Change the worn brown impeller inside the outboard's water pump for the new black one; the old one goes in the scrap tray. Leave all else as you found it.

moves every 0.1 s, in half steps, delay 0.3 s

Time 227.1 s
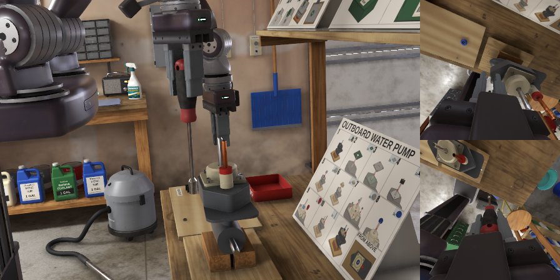C513 R488528453500600500569500427032e437426467 L501570529500600501534501406019e462456544

L503516493
hold
hold
L496500502
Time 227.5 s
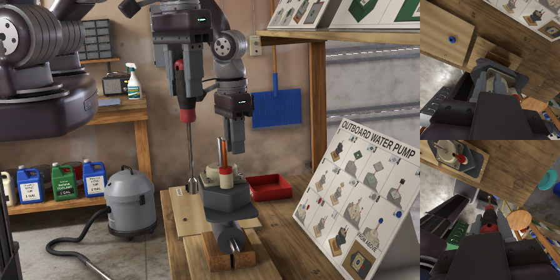C513 R488528453500600500569500427032e437426467 L507572518500600501539501408019e465463538

hold
hold
hold
hold
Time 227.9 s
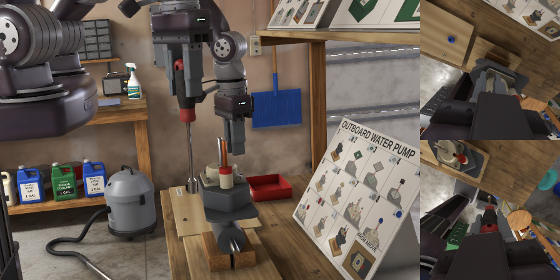C513 R488528453500600500569500427032e436426467 L507572518500600500539500408019e465463538

hold
L499510502
L500524500
L500530500
L499526502
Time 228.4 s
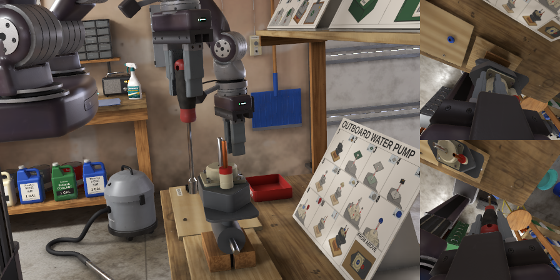C513 R488528453500600500569500427032e437426467 L507573518500600500539500408019e465463538

L499518502
L499512502
hold
L496500502
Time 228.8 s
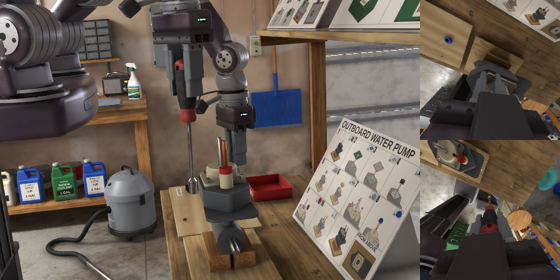C513 R488528453499600500569500427032e437426467 L508579518500600500539500408019e467468537

L496498502500500500481
hold
hold
hold
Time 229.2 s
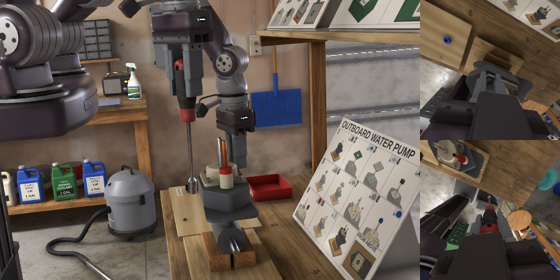C513 R488528453500600500569500427032e437426467 L508580518500600500539500408019e467469536

hold
L497496503
L497494503
L497492503
L497492503
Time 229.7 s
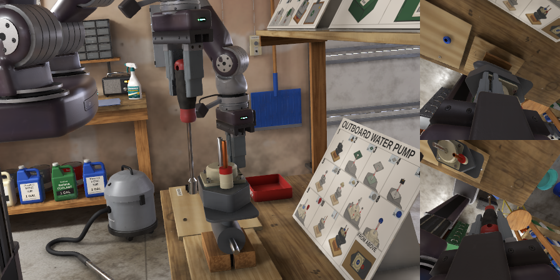C513 R488528453500600500568500427032e437426467 L508580518500600500539500408009e467469536

hold
hold
hold
L497478503
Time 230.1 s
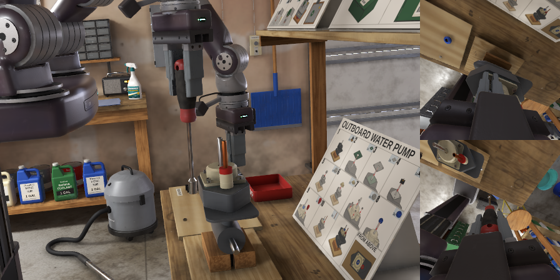C513 R488528453500600500569500427032e437426467 L508579518500600500539500408009e467468537

L492458509
L484460533
L472476560
L463492583
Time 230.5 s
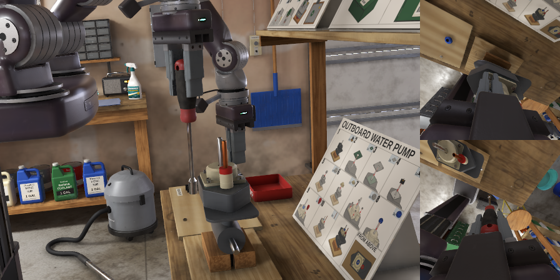C513 R488528453499600500569500427032e437426467 L508576518500600500539500408009e467467537

L462502595
L461510599
L459516598
L460530591
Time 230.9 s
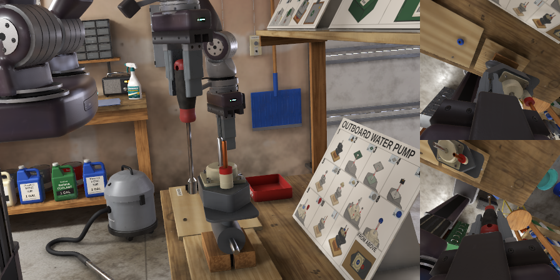C513 R488528453499600500569500427032e437426467 L502572531500600500539500408009e464459544

L459544585
L462562575
L468576562
L472590547
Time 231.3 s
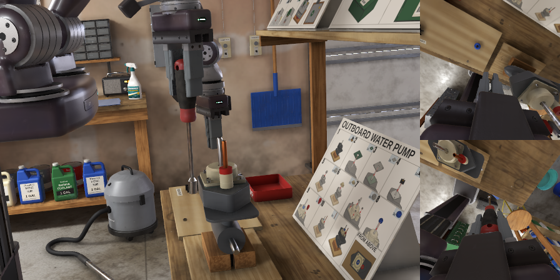C513 R488528453500600500568500427032e437426467 L494577551500600500539500408009e464457555

L477596535
L479598529
L479598526
Re500502500 L480596525e532588521
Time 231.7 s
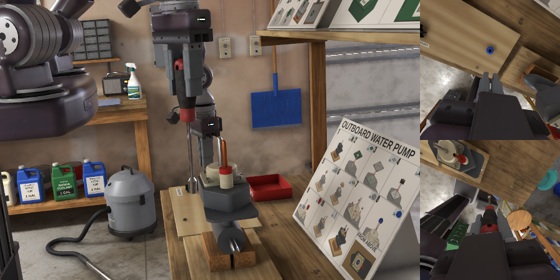C513 R488528453500600500568500427032e437426467 L488594562499600500539500408009e469467563

L481592523e530586520
Re503500500 L486580517e516578515
L494564508
L496548502
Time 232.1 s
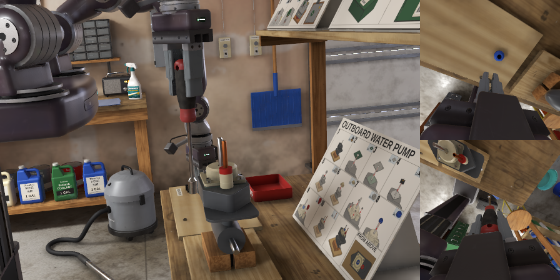C513 R488528453500600500569500427032e436426467 L485614568499600500539500408009e475486567

L496536499
L497522500
L497514500
L497506500
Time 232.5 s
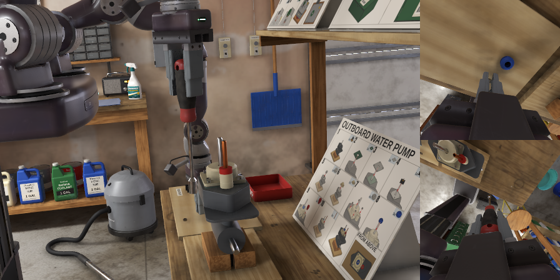C513 R488528453500600500569500427032e437426467 L484627569500600500539500408009e477500569

L497502500
hold
hold
L497498500500500500510
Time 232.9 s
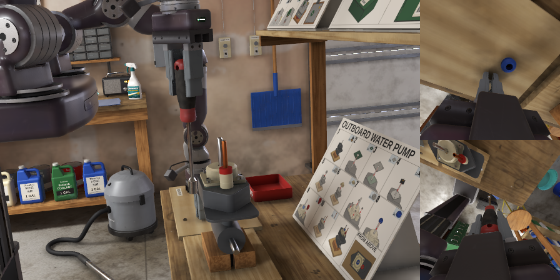C513 R488528453500600500569500427032e437426467 L484630569500600500539500408009e477503569

hold
hold
hold
hold
hold
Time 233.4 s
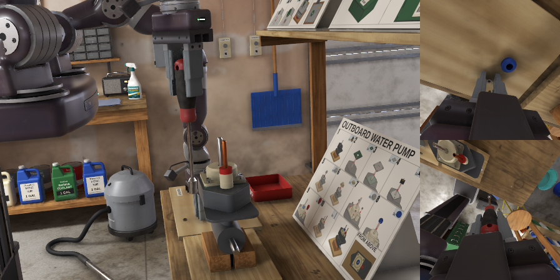C513 R488528453500600500569500427032e437426467 L483630569500600500539500408019e477503569

L500474500
L498446499
L499422492
L497408485
L496396476
L496394471e463400475
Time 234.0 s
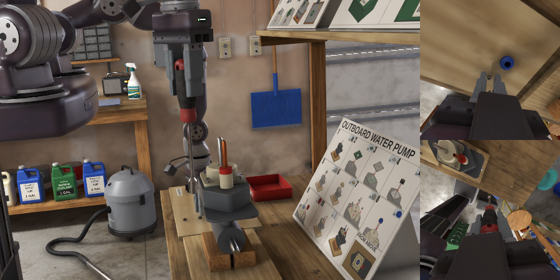C513 R488528453499600500569500427032e437426467 L484625569500600500539500408019e477498569

Re502502501 L495392468e453400475
L494392467
L498392458
L498402445
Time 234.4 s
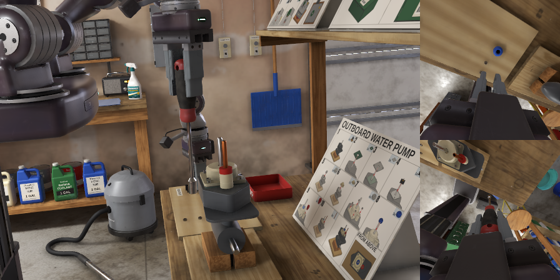C513 R488528453499600500568500427032e436427467 L483604565501600500539500408019e473478565

L498416426
L499430412
L499448399
L500464392
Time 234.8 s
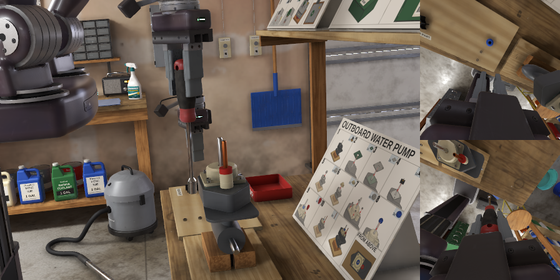C513 R488528453499600500568500427032e437426467 L483583556501600501539500408019e463459558

L503474389497500500500
L504480384
L508484385
L512488386
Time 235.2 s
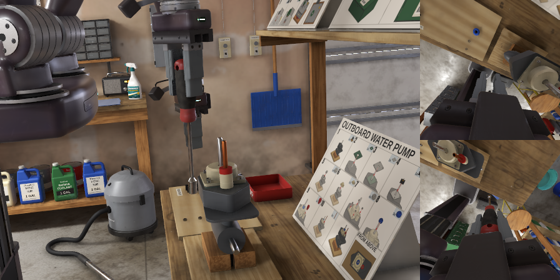C513 R488528453500600500569500427032e437426467 L483572536500600501539501408019e456451546

L517496393
L521504404
L516516436497500500500
L507524469
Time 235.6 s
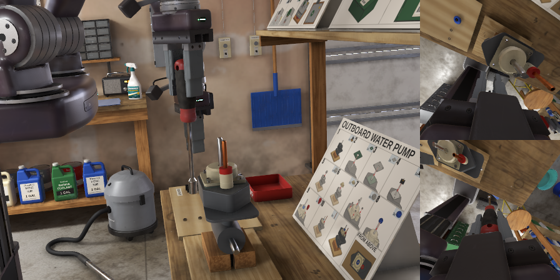C513 R488528453500600500569500427032e437426467 L486568512500600501539501408019e453453533

L500518490
hold
hold
hold
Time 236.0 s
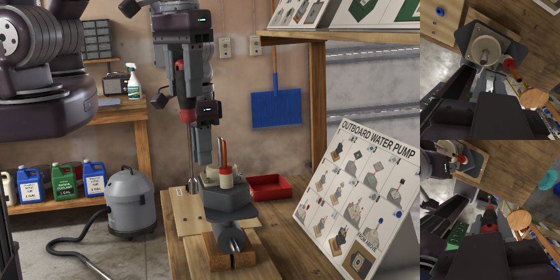C513 R488528453500600500569500427032e437426467 L489572498500600501540501408019e455461525

hold
hold
hold
hold
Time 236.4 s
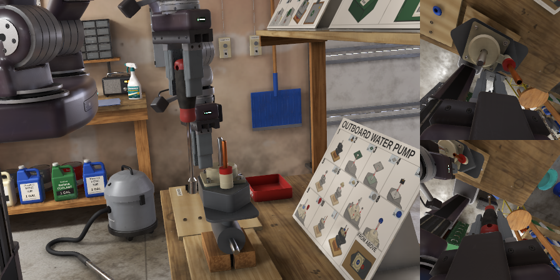C513 R488528453500600500569500427032e436426467 L489572497500600500539500408019e455461525

hold
L499512502
L500526500
L500530500
L499524502
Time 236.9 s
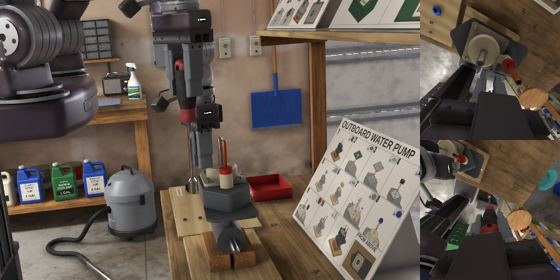C513 R488528453500600500569500427032e437426467 L489572497500600500539500408019e455461525

L497518503
L496512502
L496506502
hold
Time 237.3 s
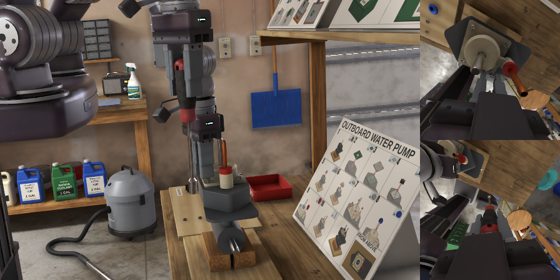C513 R488528453500600500569500427032e437426467 L490578497500600500539500408019e457466524

L499498502
L499498502500500500481
hold
hold
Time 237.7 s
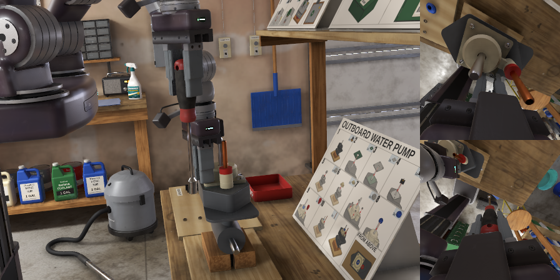C513 R488528453500600500569500427032e436426467 L489580497500600500539500408019e457467523

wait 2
L497496503
L497494503
L496492502
L496492502
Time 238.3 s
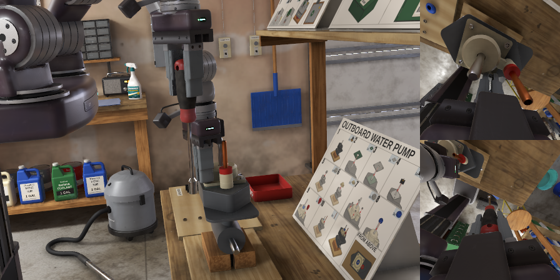C513 R488528453500600500568500427032e436426467 L490580497500600500539500408009e457467523

hold
hold
L499498502
hold
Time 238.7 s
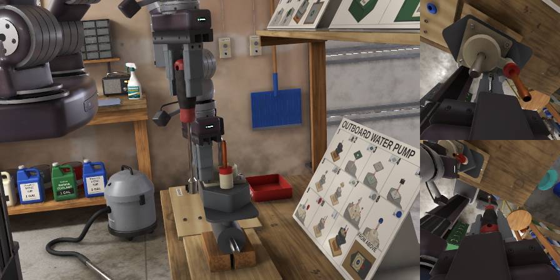C513 R488528453500600500569500427032e436426467 L490579497500600500540500408009e457466523

hold
hold
hold
L496498505
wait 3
L496476502
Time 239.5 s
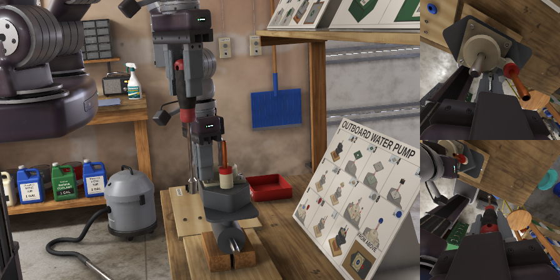C513 R488528453500600500569500427032e437426467 L490579497500600500539500408009e457466523

L494454508
L484456536
L475472572
L470486597
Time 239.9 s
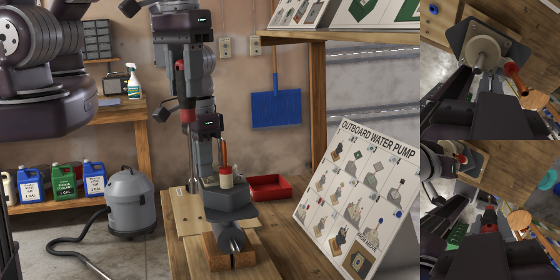C513 R488528453499600500569500427032e437426467 L490576497500600500539500408009e456465524

L467496610
L468504613
L469508611
L467514610
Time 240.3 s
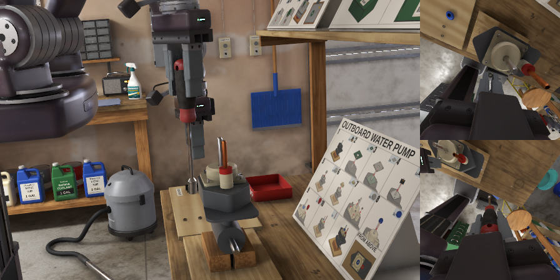C513 R488528453500600500569500427032e437426467 L485571512500600499539499408009e454456532

L469522608
L471542600
L472564588
L477586566
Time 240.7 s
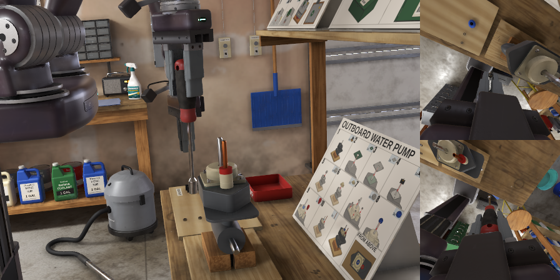C513 R488528453499600500568500427032e437426467 L479573535500600499539499408009e454451544

L483600543
L486608527
L487610516e547604505
Re500502500 L486610511e543608501
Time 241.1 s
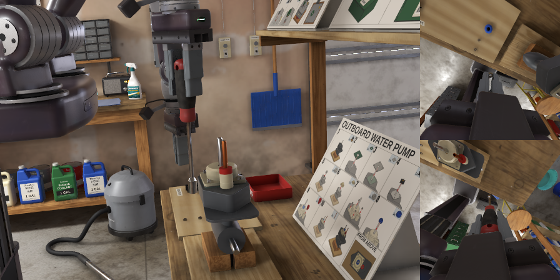C513 R488528454500600500568500427032e437426467 L474588551499600500540500408009e461460553

L488608511
L492592509
L492578507
L495560503
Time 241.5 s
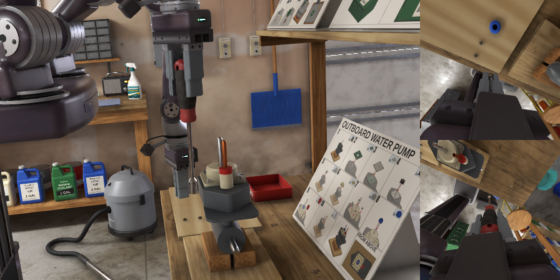C513 R488528453500600500569500427032e436427467 L472611554499600500539501408009e471482555

L497544500
L497528500
L497516500
L499508502
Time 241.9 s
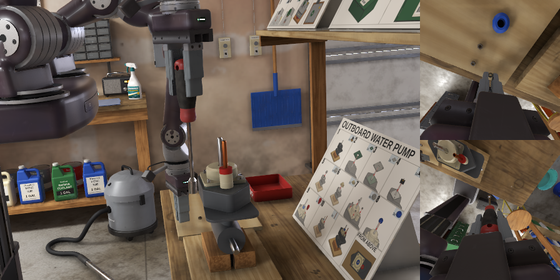C513 R488528453500600500569500427032e436426467 L471627555499600500539500408009e474499555

hold
hold
hold
L497498500500500500510
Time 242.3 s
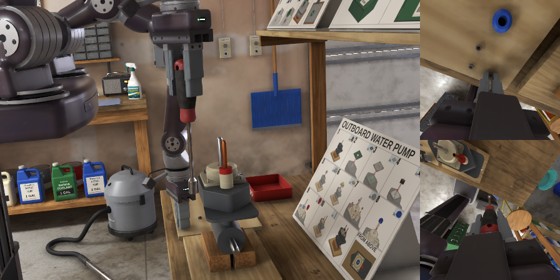C513 R488528453500600500569500427032e436426467 L471630555500600500539500408009e474503555

hold
hold
hold
hold
hold
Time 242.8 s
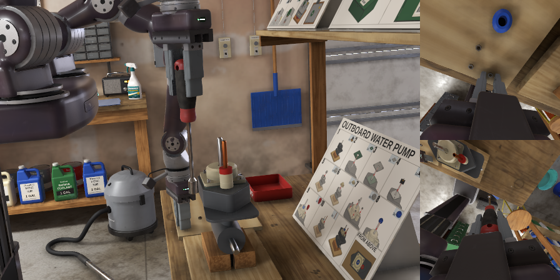C513 R488528453500600500569500427032e436426467 L471630555500600500539500408019e474503555

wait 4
L500474500
L501448498
L507424498500504500500
L515408497500510500500
L524396496500516500500
L528394494500518500500
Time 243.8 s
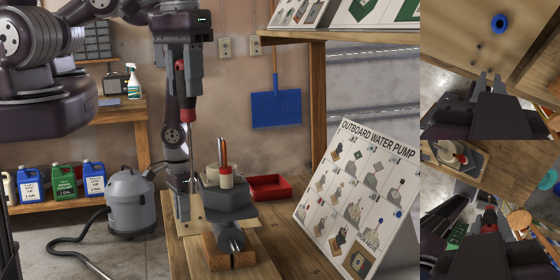C513 R488528453499600500569500427032e436426467 L471623555500600500539500408019e474498555

L531390494500518500500
Re500502500 L533392491502518501500e481400498
Re500504500 L538396482500520503500e481410492
L544404468499522502500
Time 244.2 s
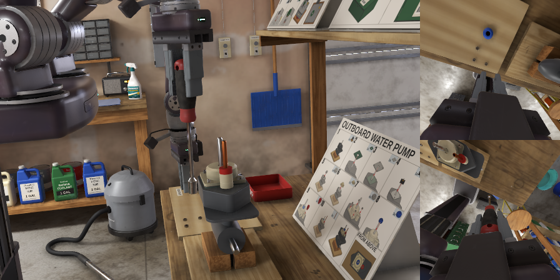C513 R488528453499600500568500427032e436427467 L477602554501600500529500404019e470478555

L552416452500522500500
L559428437500522500500
Re507494498 L562446424502520501500e490486481
Re507496498 L564462415499520502500e501506457
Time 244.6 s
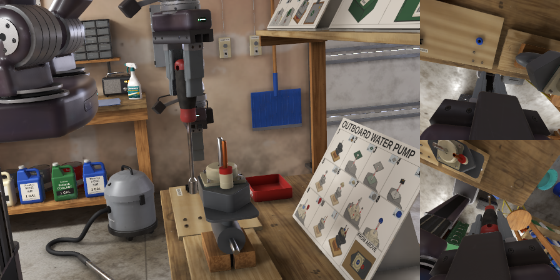C513 R488528453499600500569500427032e436427467 L486581549500600500515499401019e465459554

L563474410500520500500
L563482407500518500500
L552486404498516499500
L541490399498514499500
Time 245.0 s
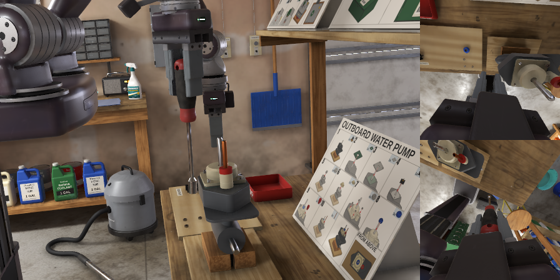C513 R488528453499600500568500427032e437426467 L499571533500600500500500400019e462455547

L522496397
L507504403
L499516435
L498524468
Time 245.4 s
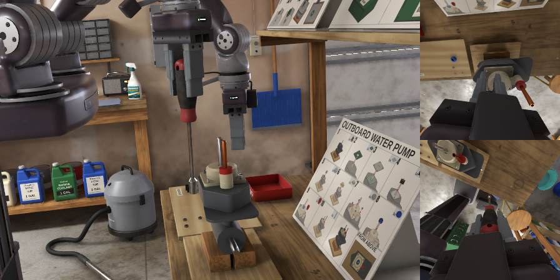C513 R488528453500600500569500427032e437426467 L510568512499600501489501401019e465462536

L498518490
hold
L497500503
hold
